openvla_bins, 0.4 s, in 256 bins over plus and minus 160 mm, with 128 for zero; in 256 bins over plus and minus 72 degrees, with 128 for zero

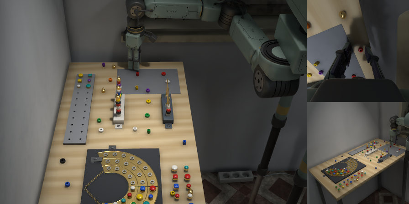R -71 -162 1580, -2 76 65, 30 -62 73, 39. Camera 1731, 2 -76 -65

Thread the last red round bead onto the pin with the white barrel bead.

128 130 129 128 128 128 1
